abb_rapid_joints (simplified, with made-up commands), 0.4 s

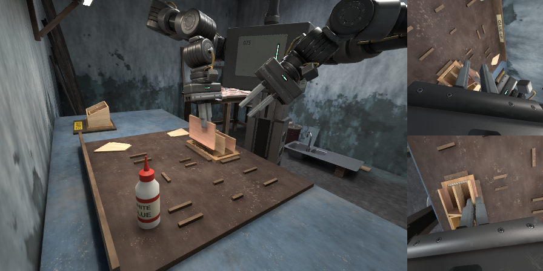R joints 102 5 -105 93 -62 9 -72, 519 28 125, 5 23 -97, 95 -30 -2, 5. L joints 95 51 -92 128 -50 -19 11, 533 167 198, 50 -50 -71, 30 -66 68, 22. Torso joints 756. Base. Camera 990 380 292, -75 -57 -33, -62 78 5
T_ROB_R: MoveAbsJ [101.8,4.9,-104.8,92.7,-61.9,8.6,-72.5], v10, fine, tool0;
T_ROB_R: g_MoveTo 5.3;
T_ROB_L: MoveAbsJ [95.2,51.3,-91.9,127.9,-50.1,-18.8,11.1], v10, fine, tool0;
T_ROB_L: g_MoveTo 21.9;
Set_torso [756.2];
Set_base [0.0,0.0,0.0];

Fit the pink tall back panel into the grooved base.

T_ROB_R: MoveAbsJ [100.8,3.4,-105.9,93.6,-62.5,6.3,-71.2], v50, fine, tool0;
T_ROB_R: g_MoveTo 0.5;
T_ROB_L: MoveAbsJ [95.2,51.2,-91.9,128.0,-50.1,-18.9,11.1], v10, fine, tool0;
